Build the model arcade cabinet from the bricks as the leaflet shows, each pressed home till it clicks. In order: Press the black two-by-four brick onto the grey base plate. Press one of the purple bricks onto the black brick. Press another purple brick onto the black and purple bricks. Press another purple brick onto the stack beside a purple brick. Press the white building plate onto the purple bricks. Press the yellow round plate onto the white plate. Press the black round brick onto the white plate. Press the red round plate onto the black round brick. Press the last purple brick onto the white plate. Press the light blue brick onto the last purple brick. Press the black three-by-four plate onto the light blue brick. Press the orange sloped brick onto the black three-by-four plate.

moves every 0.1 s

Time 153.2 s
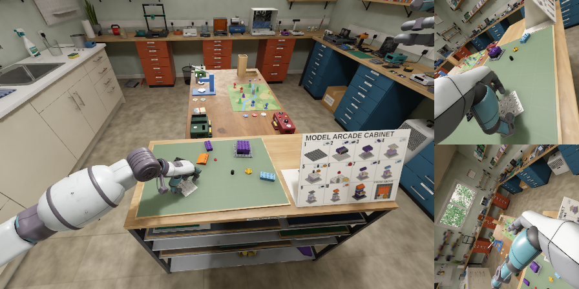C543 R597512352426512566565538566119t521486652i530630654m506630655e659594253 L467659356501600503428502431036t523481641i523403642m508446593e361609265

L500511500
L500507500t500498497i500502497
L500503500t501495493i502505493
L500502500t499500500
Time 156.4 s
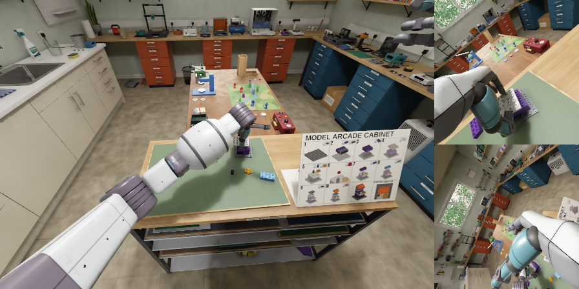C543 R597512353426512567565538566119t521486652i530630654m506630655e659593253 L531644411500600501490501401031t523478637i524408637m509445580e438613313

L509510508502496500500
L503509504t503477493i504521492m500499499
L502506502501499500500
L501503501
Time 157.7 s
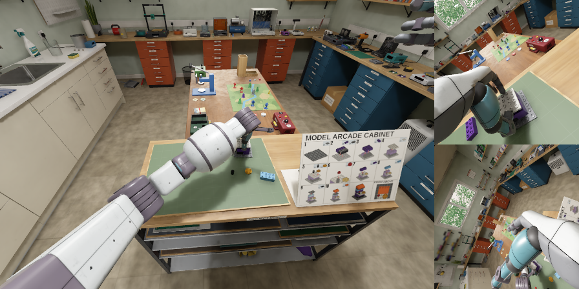C543 R597512353426512566565538566119t521486652i530630654m506630655e659594253 L533649413498600503495503400032t523478637i525408637m509444579e444614313

L500503500
L500502500
L500503500
L500505500
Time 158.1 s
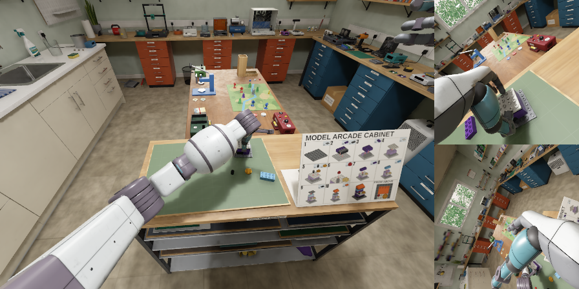C543 R597512353426512566565538566119t521486652i530630654m506630655e659594253 L533650413498600504496504400032t523478637i525408637m509444579e444615313

L500507500501500500500
L500509500
L500512500501500500500
L500515500501500500500
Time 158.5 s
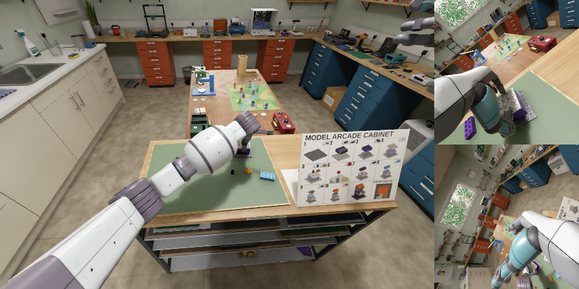C543 R597512353426512566565538566119t521486652i530630654m506630655e659594254 L533651414498600506496506400032t522478637i525407637m509444579e444616313

L499518500501501500500
L499520500501501501500i503521493m500500499
L499522501501500501500
L499525501501500501500
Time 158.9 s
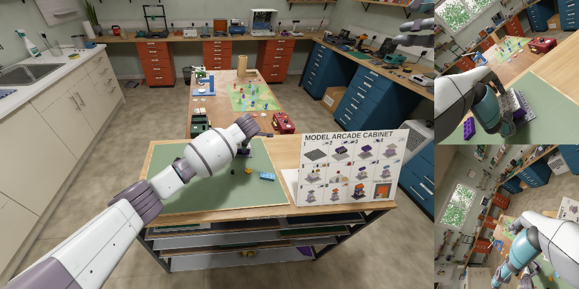C543 R597512353426512566565538566119t521486652i530630654m506630655e659594254 L533652414499600510496509401032t522478635i525407636m509444579e443617312

L499526501e497506496
L499524501497500501500
L499523502494500501500
L499523502492500502500t502480497i502520496
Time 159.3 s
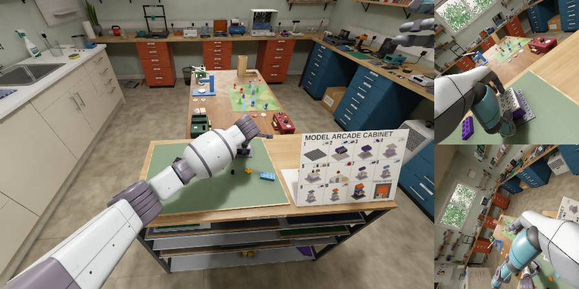C543 R597512353426512566565538566119t521486652i530630654m506630655e659594255 L534653415500600509496509401032t522478635i525407634m509444578e443617313

L499522502491501502500t503482498i502516498m500500501
Lt502485498i501513500m500501502
Lt502488498i501510501m500501503
Lt501490499i500507502m500501503
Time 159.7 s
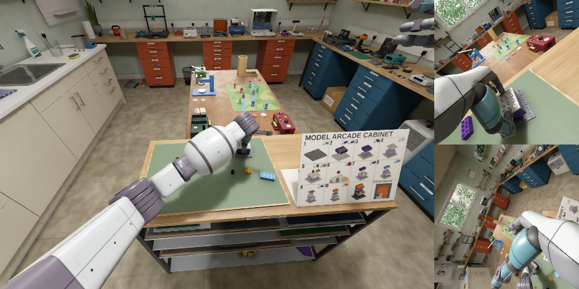C543 R597512353426512566565538566119t521486652i530630654m506630655e659594254 L534652414500600504495504400032t523479636i525408633m509445580e444616313

Lt501494500i500504503m500500504
L499521500t501497501i500502503
L499512500498500501500t500499500i500501501m500500499
L499502500499500500500t500500501i500500501m500500497
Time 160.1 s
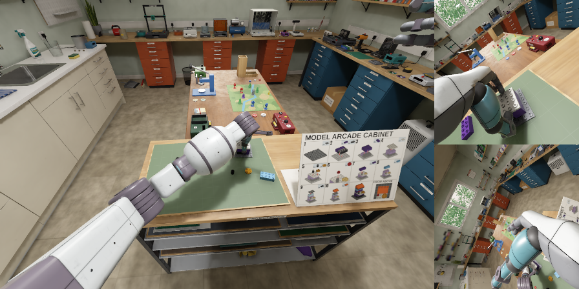C543 R597512353426512566565538566119t521486652i530630654m506630655e659594254 L534652414500600504495504400032t523479636i525407633m509445584e444616313

L499496500t499501501i500500502
L499492501500500501500t498502503i500500503
L500489500t499502503i499499503
L500491499t499504506i499497506
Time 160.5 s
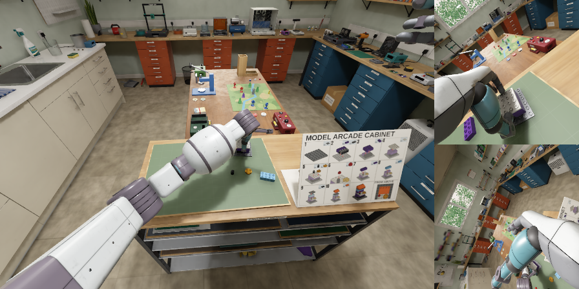C543 R597511352426512566565538566119t521486652i530630654m506630655e659593253 L533649413500600505495505400034t522480638i525407636m509445581e443615312

L500493499t499504507i498497509m500501504
L500495500t498502505i498498508m500500507
L500498500i498495508m500500508
L500501500499500500500t499498500i499497503m500500507
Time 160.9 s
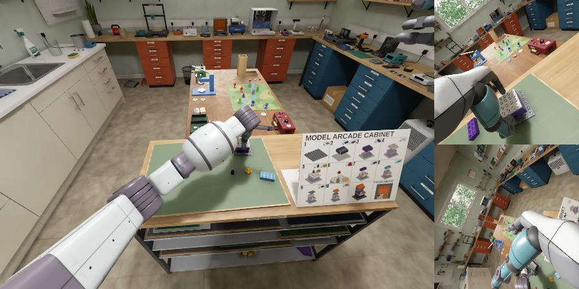C543 R597512352426512566565538566119t521486652i530630654m506630655e659593253 L533646413500600505495505400040t520484645i522402647m509446587e443614313

Lt502499500i500499500m500500505
Lt502500500
Lm500500502
Li500500499
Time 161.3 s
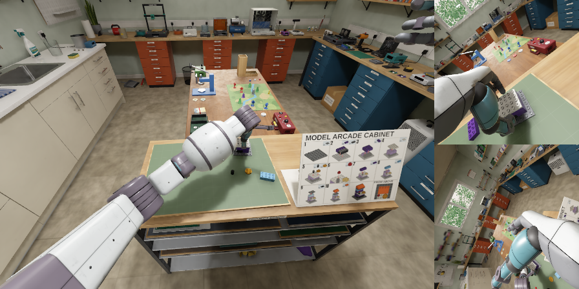C543 R597512352426512566565538566119t521486652i530630654m506630655e659593253 L533646413500600504495504400039t522483645i522401647m509446593e443614313

L500504499
L500505499
Le498499501
hold
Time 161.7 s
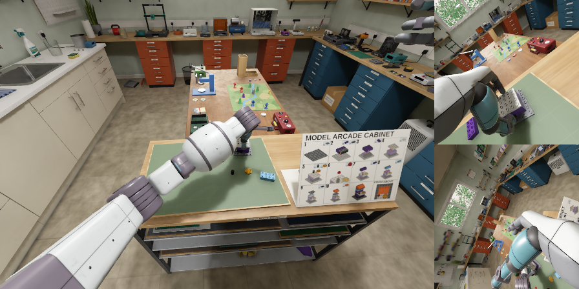C543 R597512352426512566565538566119t521486652i530630654m506630655e659593253 L533647413500600504495504400039t522483645i522401646m509446593e443614313

hold
hold
L501493497500502500500
L501486492500506500500
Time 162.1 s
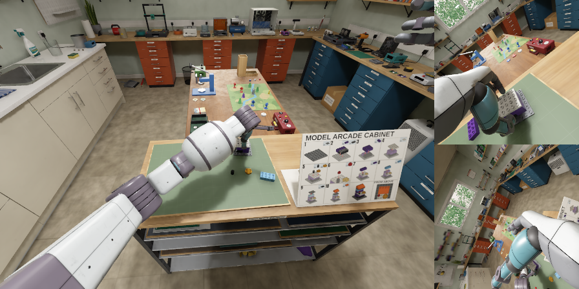C543 R597512352426512566565538566119t521486652i530630654m506630655e659593253 L533644412500600504493504400039t522483645i522401646m509446593e442614313

L502488481500514500500
L502497469500522500500t501498497i501502497
L502505463500526500500t502495491i502505491
L503509462499527499500t502492489i502508490e468506490
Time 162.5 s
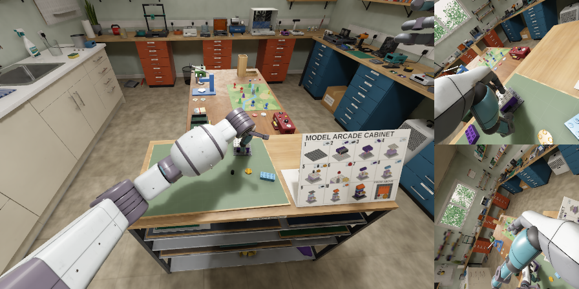C543 R597512352426512566565538566119t521486652i530630654m506630655e659594253 L535643399500600505462505408033t523479639i524405640m509446593e432616311

L504514461499527499500t502496492i502504493e470504490
L504517462499526500500t501497496i501504497
L503520465499524500500t500498499
L503520471499521499500t500497500
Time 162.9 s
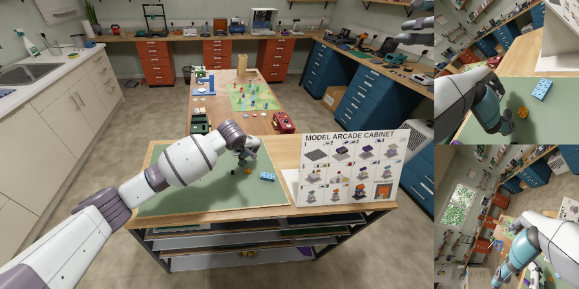C543 R597512352426512566565538566119t521486652i530630654m506630655e659594253 L536649385501600505434505425027t524475633i525410635m509446593e421618306

L502517481499515499500t500499501
L501514489499509499500t500498499i500504499m500500499
L500510495499505500500t500499500i500501500m500499500
L500507497m500500501
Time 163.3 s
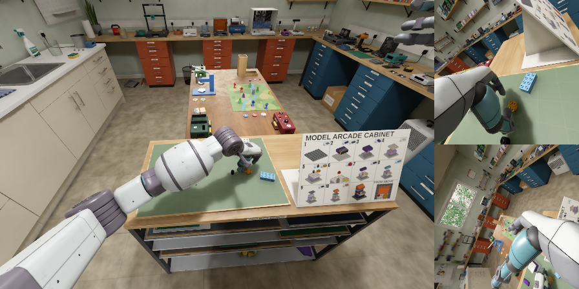C543 R597512352426512566565538566119t521486652i530630654m506630655e659593253 L536655380502600504423505437023t524472633i525413635m509445593e418619304

L501503499499501500500m500500501
L500503499
hold
hold
hold
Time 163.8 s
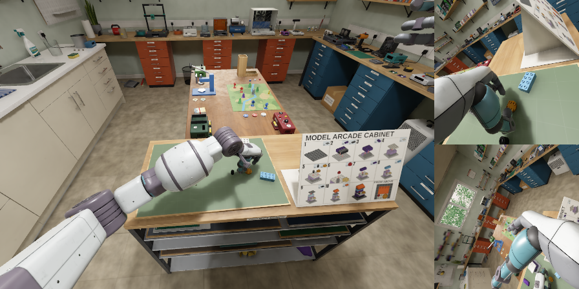C543 R597512353426512566565538566119t521486652i530630654m506630655e659593253 L536656379503600503422504437023t524472634i525412635m509446593e418619304

hold
hold
L500499500
L500498500
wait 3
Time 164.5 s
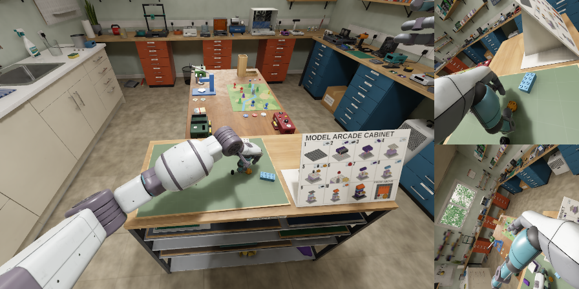C543 R597512353426512566565538566119t521486652i530630654m506630655e659594253 L536656379503600503422504437023t524472634i525412635m509446593e418619304

L500507500
L500513500
L500515500
L500512501t500498499i500502500
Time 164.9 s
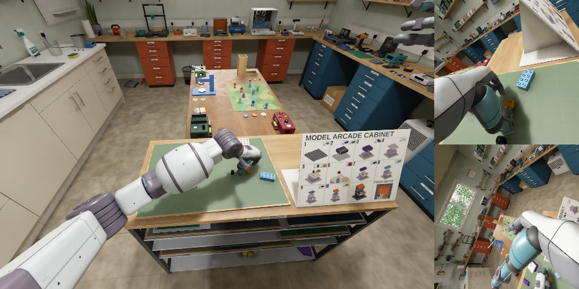C543 R597512353426512566565538566119t521486652i530630654m506630655e659594253 L536660379502600503422504437023t524472634i525412635m509446593e418620303

L500509500t500495499i500505500
L500506499t500495500
Li500505500
L500501500t500498500i500505500
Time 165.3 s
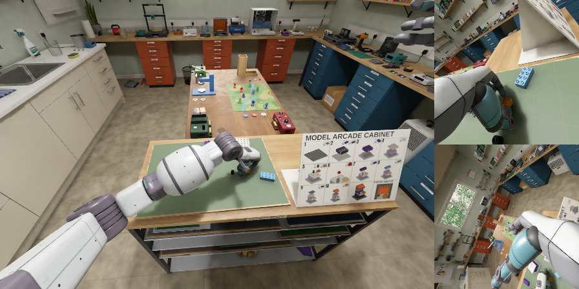C543 R597512353426512566565538566119t521486652i530630654m506630655e659593253 L536662379503600503422504437016t524468633i526417635m509446593e418621302

Lt500498500i501505500
Lt500498500i501505500
Lt500497500i501505500
Lt500500499i500502499m500500499
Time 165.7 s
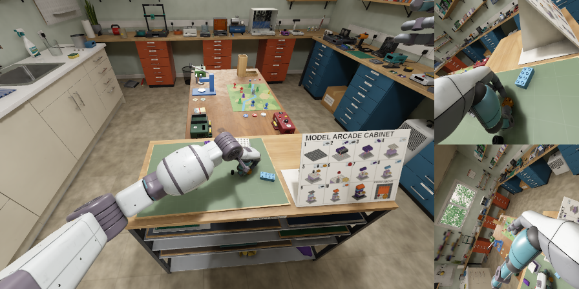C543 R597512353426512566565538566119t521486652i530630654m506630655e659594253 L536662379503600503422504437013t524466634i526421636m509446593e418621302

L500501500500501500500t501496498i501504498m500500496
Lt501493497i501507496
Lt501492497m500500496
L500499500t500491497i501509496m500500496
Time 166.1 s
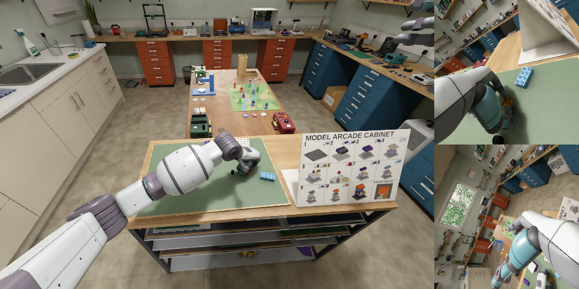C543 R597512353426512566565538566119t521486652i530630654m506630655e659594253 L536662379503600503422504438013t524466634i526421636m509446589e418621303

L500493501m500500496
L499485503m500500496
L496477513500498500500t501491496m500500496
L492473524500497500500e499483514
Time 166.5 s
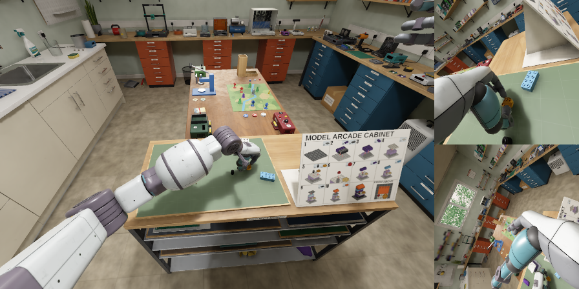C543 R597512352426512566565538566119t521486652i530630654m506630655e659593253 L536657382503600503423504437012t524466634i526421635m509445584e418619305

L488473536500497500500m500500496e501479517
L486476542500496500500e503479517
L485480545500496500500
L485484544500496500500m500499498
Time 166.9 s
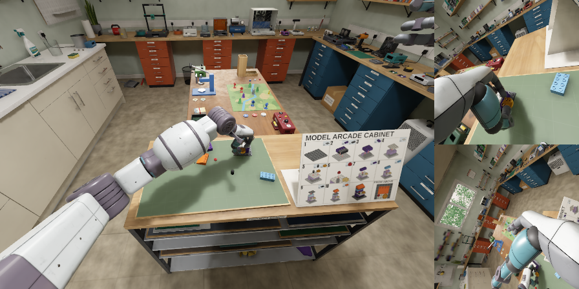C543 R597512353426512566565538566119t521486652i530630654m506630655e659594253 L530646399502600503426504433012t524466634i526421635m509445580e419610312

L487490539501496500500
L490497532501497500500
L493503521
L497507510501499500500
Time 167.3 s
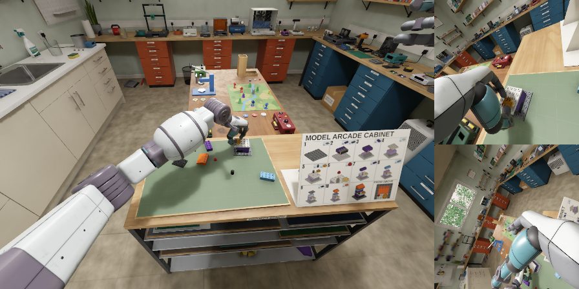C543 R597512353426512567565538566119t521486652i530630654m506630655e659594253 L525644412502600503429504430013t524466634i526421635m509444579e423605316

L499508504
L499506502
L499503501
hold
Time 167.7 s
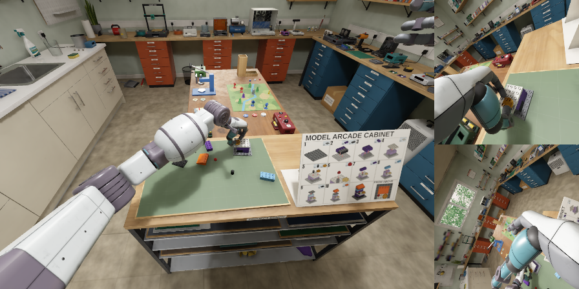C543 R597512353426512566565538566119t521486652i530630654m506630655e659594253 L525647414502600504429505429013t524466634i526421635m509444579e423606316

L500501501
hold
L500500500
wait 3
L500502500499499500500
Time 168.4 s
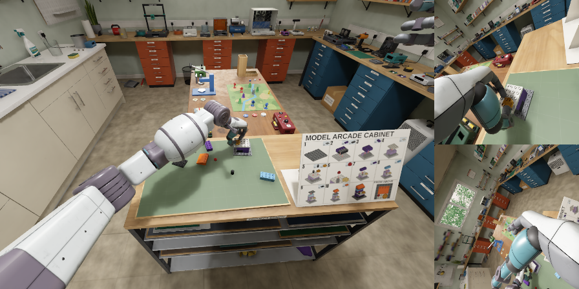C543 R597512353426512566565538566119t521486652i530630654m506630655e659594253 L525647414502600504429505429013t524466634i526421635m509444579e423606316

L500504500498498500500
L500504500
L500502500
L500502500
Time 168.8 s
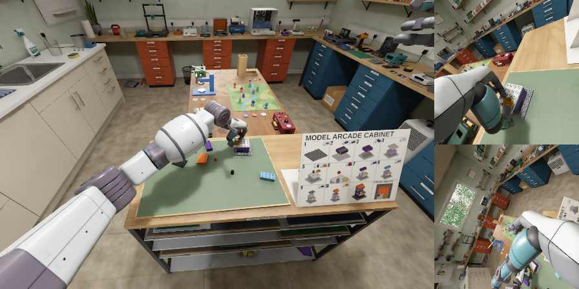C543 R597512353426512566565538566119t521486652i530630654m506630655e659594253 L525648414502600503431503428013t524466634i526421635m509444579e424607316

L500503500
L500505500
L500506500501500500500
L500508500
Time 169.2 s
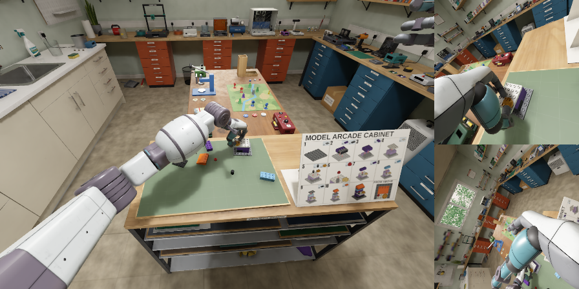C543 R597512353426512566565538566119t521486652i530630654m506630655e659594253 L525649414502600503431504428013t524466634i526421635m509444579e424607316

L500510500501500499500
L500510500
L500511500
L500511500500500500500
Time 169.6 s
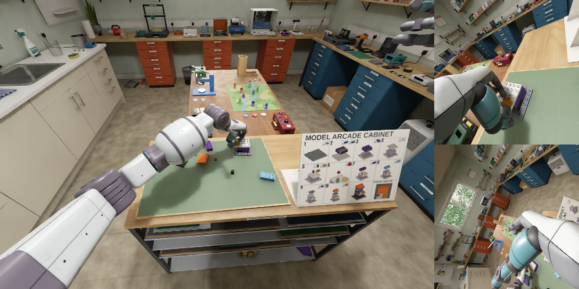C543 R597512353426512566565538566119t521486652i530630654m506630655e659594254 L525650415504600505431506428013t524465633i526420635m509444579e424608315

hold
hold
hold
L500508500t500494499i501508498
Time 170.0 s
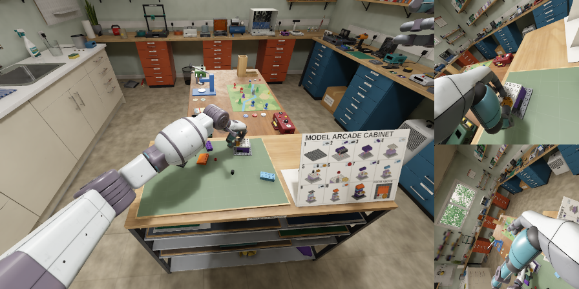C543 R597512353426512566565538566119t521486652i530630654m506630655e659594254 L525650414504600505431506428013t524465632i526420635m509444579e424609315

L500505500t500498499i500503499
L499503500500499500500t500501500i500499500
L499501500
L499500500t500502500i500499500
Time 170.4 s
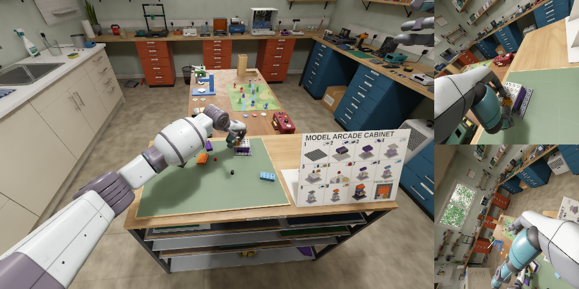C543 R597512353426512566565538566119t521486652i530630654m506630655e659594253 L524650414505600505431506428014t524466632i526419635m509444579e423609314

Lt500502500i500499500
L500499500t500503500i499497500
Lt500502500m500500501
Li499497500m500501506
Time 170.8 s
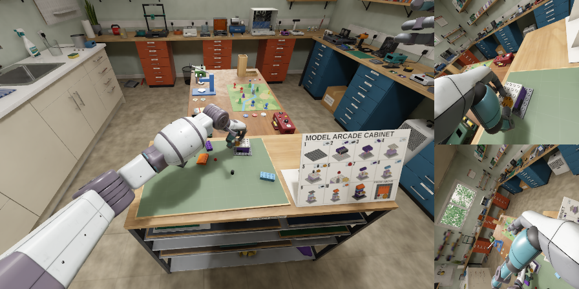C543 R597512352426512566565538566119t521486652i530630654m506630655e659593253 L524650414504600505431506428018t524469632i525416635m509444579e423609314

Li500498500m500502509
L500500499t500500501m500502509
L500495497501501501500m500500507
L499489493502502502500m500499505
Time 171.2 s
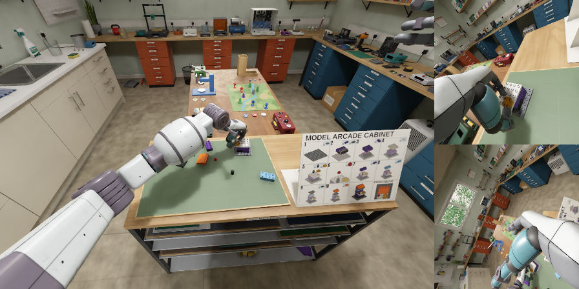C543 R597512352426512566565538566119t521486652i530630654m506630655e659593253 L524648413503600506431507428018t524469633i525414635m509446590e422609314

L497489480506506505500e482497497
L494495466510510508500t500498500i500501500m500500502
L492502456512512509500t501499500m500500501
L491506453513512509500t501496499i501503499m500500498
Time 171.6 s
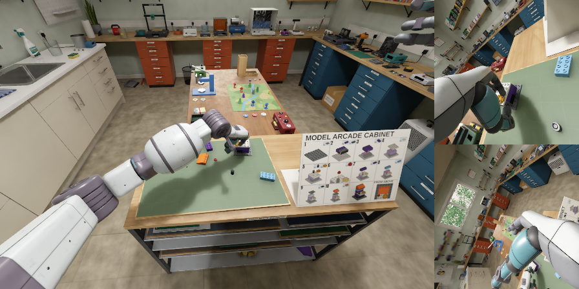C543 R597512352426512566565538566119t521486652i530630654m506630655e659594253 L522646401495598519422508438017t524468633i526415635m509446593e412609310

L491511454513512508500t500501500i500500501m500500501
L492513457513511507500t500498499i500503499m500500499
L494513464511510506500t500501501i500500501m500500501
L495513472509508504500t500499500i500502500
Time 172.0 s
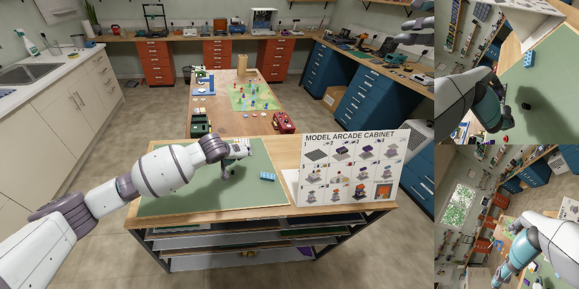C543 R597512352426512566565538566119t521486652i530630654m506630655e659594253 L518651383489591541411510455015t524467633i526417635m509446592e401614300

L496511482506505503500i500500501e487503489
L498511488503503502500
L499506495502502501500i500499500
L499506497
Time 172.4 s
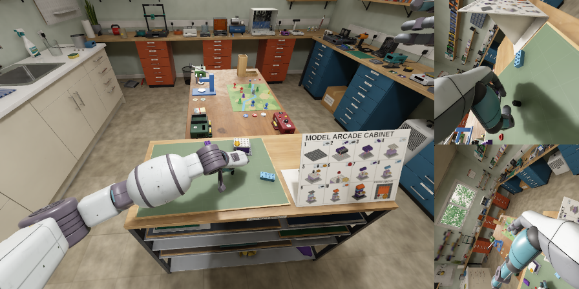C543 R597512353426512566565538566119t521486652i530630654m506630655e659594253 L517654378489588546409510459014t524466633i526417635m509446593e397616296

L500503498500501500500
Lt500501500
L500501499
hold
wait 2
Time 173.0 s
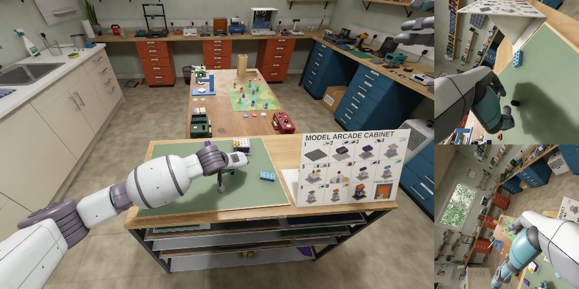C543 R597512353426512566565538566119t521486652i530630654m506630655e659594253 L517655378490588546409510460015t524467633i526417635m509446593e396616296

L500507501
L500513501
L500515500
L500512500t500499500i500502500
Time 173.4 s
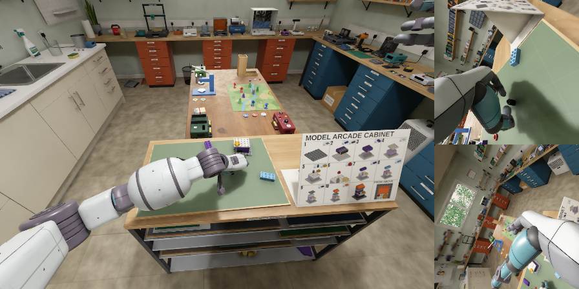C543 R597512353426512566565538566119t521486652i530630654m506630655e659594253 L517658378489588546409510460015t524467633i526417635m509446593e397618295

L500508500t500496500i500505500
L500505500
Lt500496500i501505500
Li501505500
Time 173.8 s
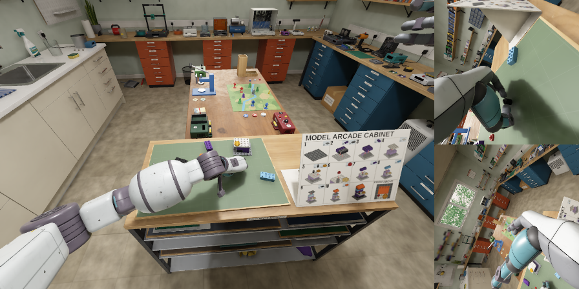C543 R597512353426512566565538566119t521486652i530630654m506630655e659594253 L517661378490588546409510460009t524463633i526422635m509446593e397619294

Li501505500
Lt500498500i501505500
Lt499498500i500505500
Lt500496500i500505500
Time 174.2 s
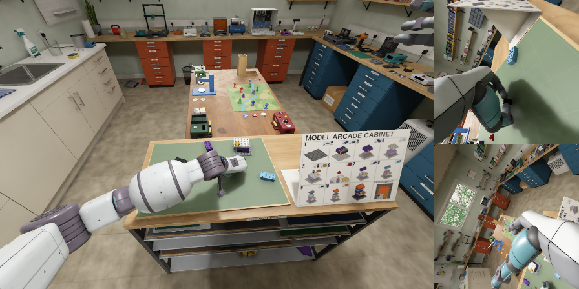C543 R597512353426512566565538566119t521486652i530630654m506630655e659594253 L517661378490588546409510460004t524461633i527427636m509446593e397619294

Lt500500499i500501499
Lt501497499i501503498m500500498
Lt501495497i501505496m500501496
L500493501t501494498
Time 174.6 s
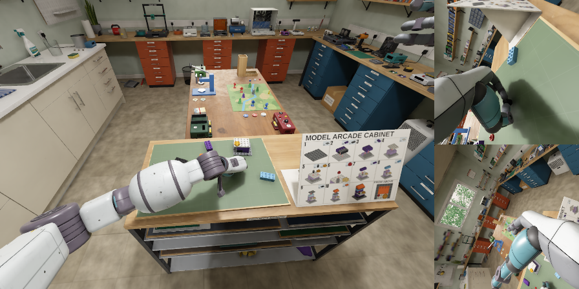C543 R597512353426512566565538566119t521486652i530630654m506630655e659594253 L517661378490588546409510460003t524461633i527428635m509446591e397619294

L500485503t501493497i501507497m500500496
L503476514501502500500t501493498m500500496
L506473526500503500500i501506498m500500496
L509473537500504500500m500500496
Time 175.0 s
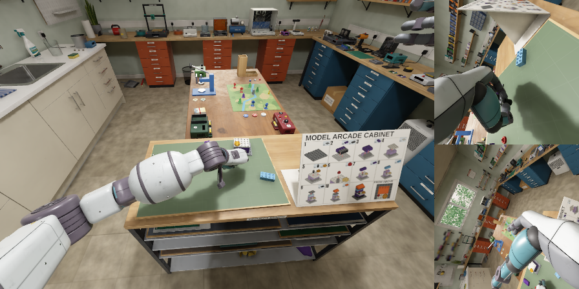C543 R597512353426512566565538566119t521486652i530630654m506630655e659594253 L519652384491588547408510462002t524460633i527429635m509446586e398614300

L510477544500505500500m500500496
L511481547500505500500
L511483549500505500500m500500497e520472529
L511487549500505500500
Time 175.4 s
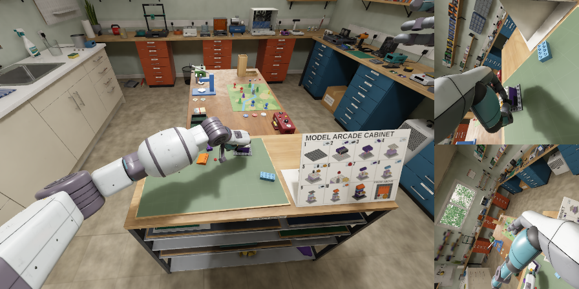C543 R597512353426512567565538566119t521486652i530630654m506630655e659593253 L523644404494588547405510469002t524460633i527429635m509446581e406603312

L510490549500505500500m500499498
L509498542500505500500
L507504534501504499500
L504509520m500499499
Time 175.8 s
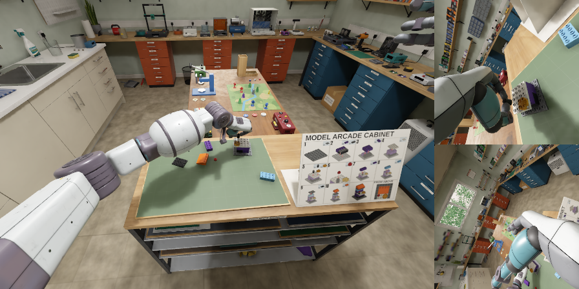C543 R597512353426512567565538566119t521486652i530630654m506630655e659593253 L527642422497588547404510476002t524460633i527429635m509445579e417595320

L502511509501501500500
L500509503
L500506501
L500504501
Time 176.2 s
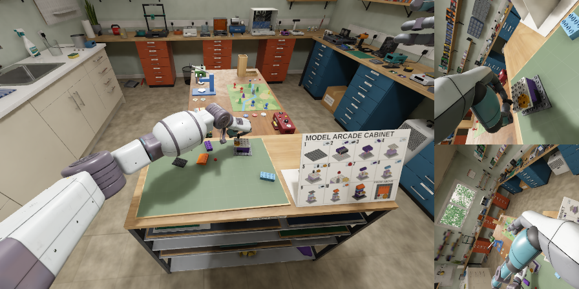C543 R597512353426512566565538566119t521486652i530630654m506630655e659593253 L527645425497588548403510477003t524460633i527429635m509444579e419596321

hold
hold
hold
hold
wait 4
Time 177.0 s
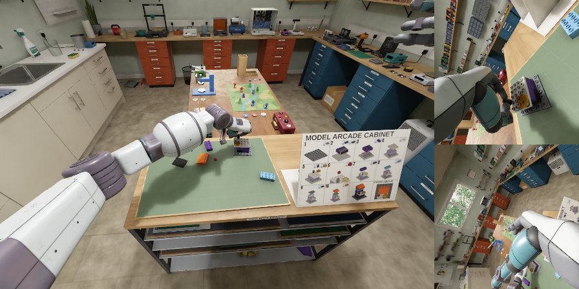C543 R597512353426512566565538566119t521486652i530630654m506630655e659594253 L528646425497588548403510477003t524460633i527429635m509444579e419596320

L501501500500501501500
L501503500500501503500
L501503500
L500502500
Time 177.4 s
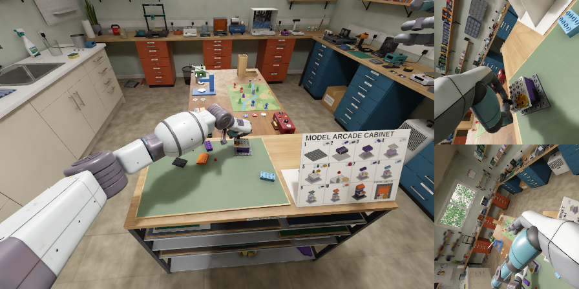C543 R597512353426512566565538566119t521486652i530630654m506630655e659594253 L528647425495588548403507477003t524460633i527429635m509444579e420596321

L499502500
L499502500
L500502500
L500502500
